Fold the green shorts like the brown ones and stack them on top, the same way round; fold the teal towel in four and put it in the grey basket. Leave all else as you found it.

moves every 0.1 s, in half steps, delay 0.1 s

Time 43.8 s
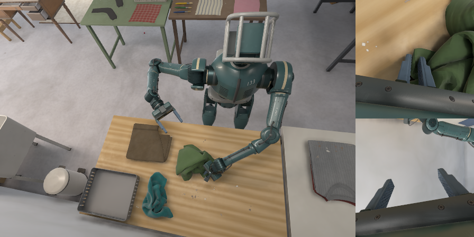C563 R471715342556521420581503558090e440725458 L511808294466593488446491584012e595731330

L504508499
L504506499500498500495
hold
hold
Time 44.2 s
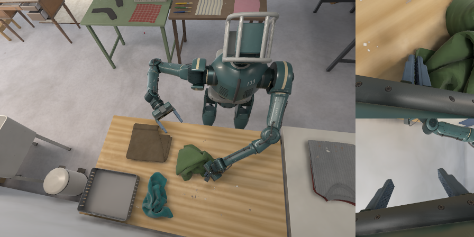C563 R471715342556521420581503558090e440725458 L512807293466593487445491583004e595731329

hold
L503508500
L503506500
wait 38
L513502496
L523496488
L535488481
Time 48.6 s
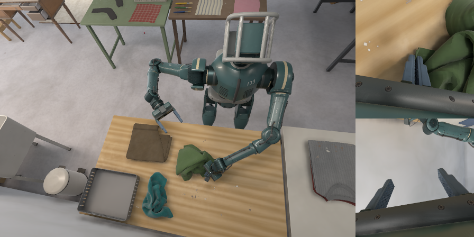C563 R471715342556521420581503558090e440725458 L512807293466593487445491583004e596730329

L542480477
L548468477500500500490
L552460481
L552456487497498500500
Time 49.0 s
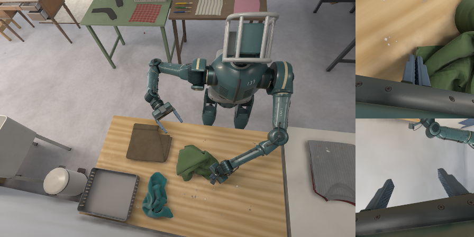C563 R471715342556521420581503558090e440725458 L521802289467593487445492583003e604728326

L549454490493494501500e561462487
L548450491493494501500
L547448492493494501500
L542448494494494503500
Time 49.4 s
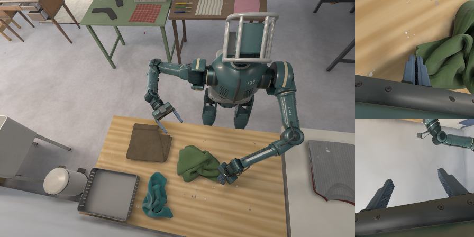C563 R471715342556521420581503558090e440726458 L532792286466592482442494582003e618720323

L541446492494494503500
L540444494494494500500
L537440494493494501500
L532438495493494501500e540460505
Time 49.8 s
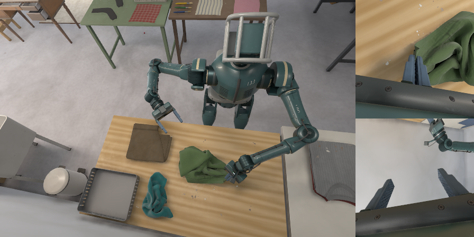C563 R471715342556521420581503558090e440725458 L541780284465591476439497579003e629714323

L530438495493494501500
L525436497494496503500
L523434497494496506500
L521436498494496506500
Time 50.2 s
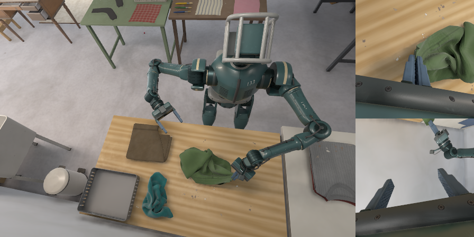C563 R471715342556521420581503558090e440726458 L548766283465589470436500576003e638706325

L518432498493498507500
L517432500493498507500
L517432500494496506500e523470511
L516432501494496506500e524470512
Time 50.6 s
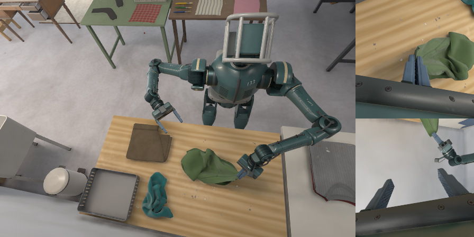C563 R471715342556521420581503558090e440726458 L552751283461585465434500575003e645701327

L514432503493498507500e523470514
L514432503493498507500e523478514
L513430501494498506500e519478513
L511430503494498506500e516476513
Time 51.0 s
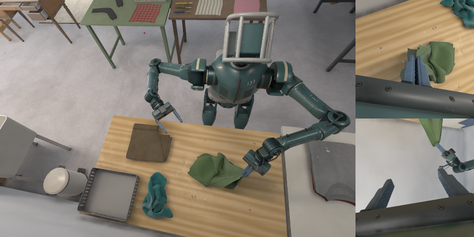C563 R471715342556521420581503558090e440725458 L556736283457581460432501574003e650695330

L511432503493496507500e517476514
L511430503493496507500
L509430503494498506500
L509430503494498506500
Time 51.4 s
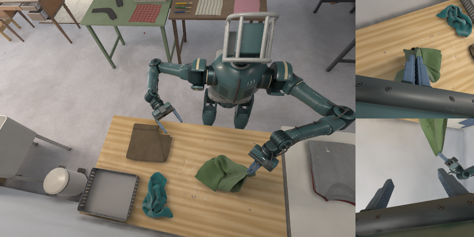C563 R471715342556521420581503558090e440725458 L558723283455577456431501572003e654690333

L507428504493496507500
L507428504493496507500
L506428503492498509500e506476511
L504428501492498509500e504472513
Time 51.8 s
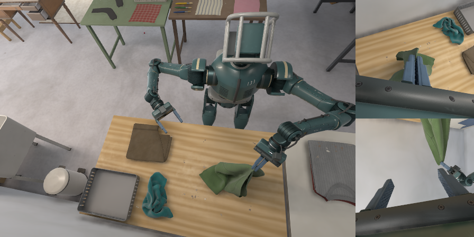C563 R471715342556521420581503558090e440725458 L560707284452573452429500571003e655685335

L506428503490496507500
L504428504490496507500
L504430504492496509500
L504428504492496509500
